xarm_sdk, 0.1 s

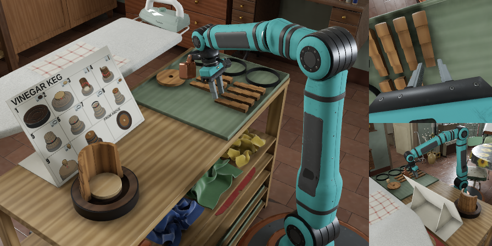R 581 -202 46, -28 -2 -96, -6 100 0, 35. Camera -172 965 938, 49 -63 -60, -79 -62 0
arm.set_servo_cartesian([581.1, -201.7, 46.3, 179.9, -16.2, -176.3])
arm.set_gripper_position(272)

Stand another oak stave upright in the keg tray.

arm.set_servo_cartesian([578.8, -202.3, 26.0, 179.9, -16.2, -176.2])
